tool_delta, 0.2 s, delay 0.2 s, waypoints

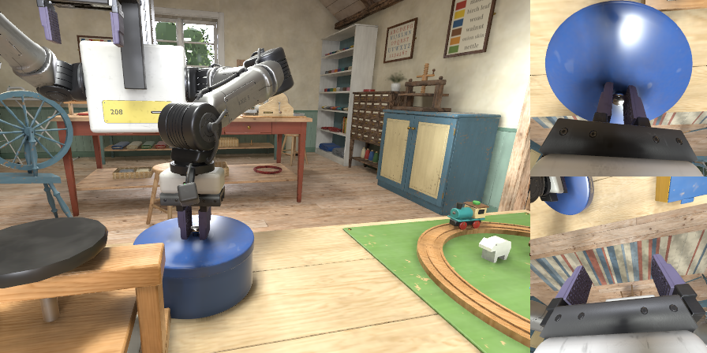R -323 -100 578, 0 100 0, -97 0 -23, 94. L -114 218 466, 0 100 0, -100 0 2, 20. Camera 320, 1 26 97, 100 -2 0

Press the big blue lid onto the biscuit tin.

R499501500500500500500 L500501501500499500512
